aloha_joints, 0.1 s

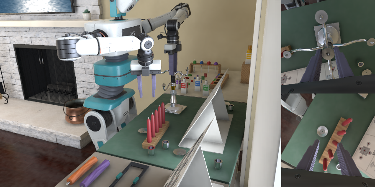R joints 109 70 -105 124 -71 81 -61, 338 -235 1001, -10 24 -97, 92 39 0, 46. L joints 114 36 -105 126 -75 79 -97, 333 115 1012, 0 0 -100, 6 100 0, 31. Torso joints 399. Base. Camera 857 -1291 1426, -44 83 -34, 89 45 -5
[1.987, 0.623, -1.831, 2.193, -1.301, 1.377, -1.699, 0.24, 1.894, 1.219, -1.841, 2.170, -1.231, 1.408, -1.059, 0.36, 0.399, 0.000, 0.000, 0.000]

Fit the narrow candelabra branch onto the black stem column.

[1.987, 0.623, -1.830, 2.193, -1.301, 1.375, -1.699, 0.36, 1.895, 1.218, -1.841, 2.170, -1.231, 1.409, -1.058, 0.36, 0.399, 0.000, 0.000, 0.000]
